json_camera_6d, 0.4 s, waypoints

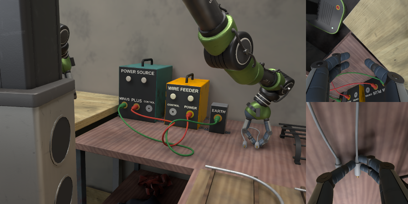R 400 150 931, 2 100 10, 93 1 -36, 6, tips 0 -11 143, 12 10 146, -12 13 146. L -310 -29 913, 15 94 30, -34 -24 91, 33, tips 0 26 145, 12 -24 147, -12 -24 147. Base. Camera 1219, 4 -97 -23
{"right": {"position": [0.400, 0.150, 0.931], "rotation": [0.359, -0.098, 0.928, 0.933, 0.013, -0.360], "gripper": 0.006, "thumb": [0.000, -0.011, 0.143], "index": [0.012, 0.010, 0.146], "middle": [-0.012, 0.013, 0.146]}, "left": {"position": [-0.310, -0.029, 0.913], "rotation": [-0.927, 0.241, -0.285, -0.342, -0.237, 0.909], "gripper": 0.033, "thumb": [0.000, 0.026, 0.145], "index": [0.012, -0.024, 0.147], "middle": [-0.012, -0.024, 0.147]}, "base": [0.000, 0.000, 0.000]}

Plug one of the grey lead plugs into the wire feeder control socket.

{"right": {"position": [0.392, 0.087, 0.902], "rotation": [0.351, -0.315, 0.882, 0.911, -0.103, -0.399], "gripper": 0.000, "thumb": [0.000, 0.016, 0.127], "index": [0.012, -0.012, 0.134], "middle": [-0.012, -0.012, 0.133]}, "left": {"position": [-0.310, -0.029, 0.913], "rotation": [-0.927, 0.243, -0.285, -0.342, -0.237, 0.909], "gripper": 0.033, "thumb": [0.000, 0.026, 0.145], "index": [0.012, -0.025, 0.146], "middle": [-0.012, -0.025, 0.146]}, "base": [0.000, 0.000, 0.000]}
